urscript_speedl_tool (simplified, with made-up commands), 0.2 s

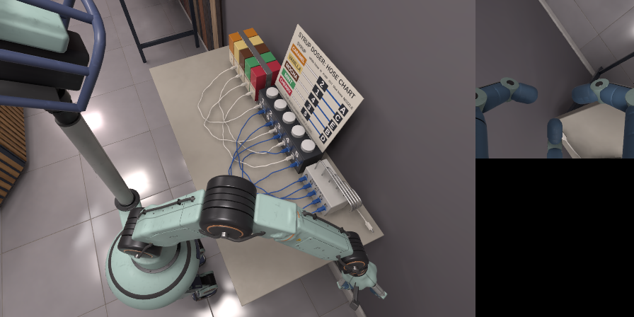R 382 910 77, 45 87 -21, -55 46 70, 41, tips 0 -29 132, 25 14 132, -25 14 132. Base. Camera 1086, 0 87 49, 100 1 0

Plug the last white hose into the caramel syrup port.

speedl(in_tool([-0.025, 0.124, 0.030, -0.64, -0.04, -0.09]), a=5)
rq_move(180)
set_thumb([0.000, 0.000, 0.000])
set_index([0.000, 0.000, 0.000])
set_middle([0.000, 0.000, 0.000])
set_base([0.000, 0.000, 0.00])
